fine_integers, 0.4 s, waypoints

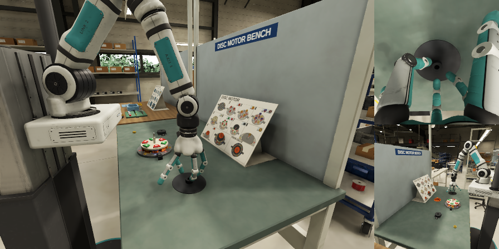R 436 -100 43, 0 0 -100, 72 -69 0, 44, tips 0 -31 146, 111 -36 131, 18 24 147, -18 24 147, -112 -37 129. Base. Camera 334 -635 389, 17 94 -28, 98 -18 -1
43586,-10049,4271,-28877,-12311,30,4448,0,-3052,14635,11128,-3618,13065,1789,2420,14676,-1752,2448,14677,-11248,-3694,12921,0,0,0

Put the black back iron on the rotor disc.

43676,-10165,3956,-28981,-12137,-55,4387,0,-2998,14639,11358,-3696,12827,1746,2323,14674,-1742,2409,14715,-11201,-3696,12939,-18,-14,-1
